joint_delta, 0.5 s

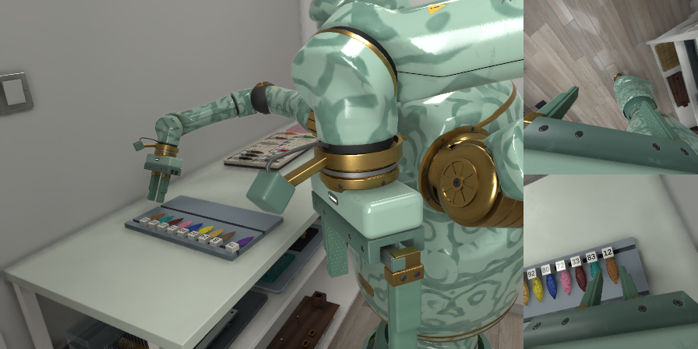R joints 130 80 -125 85 -85 68 -59, 557 -494 76, 37 30 -88, 61 -79 -1, 29. L joints 29 128 7 132 164 -99 67, 337 334 250, -4 0 -100, 1 -100 0, 110. Torso joints 193. Base. Camera 486 619 490, -20 -92 -33, -96 25 -10

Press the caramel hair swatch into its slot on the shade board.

R464468522475532486468500 L496499500501496503500500 T501 B500500500
